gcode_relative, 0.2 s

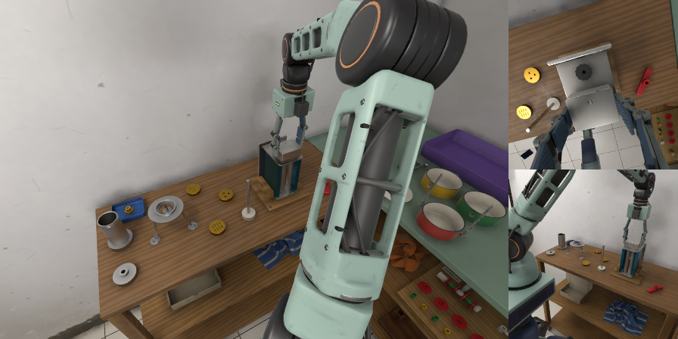R 485 -289 218, 0 0 -100, -3 -100 0, 71. Base. Camera -6 95 669, 66 -36 -66, -48 -88 0

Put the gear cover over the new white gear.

G91 G1 X-0.1 Y-0.1 Z-4.1 A0.0 B0.0 C0.0 S63.1
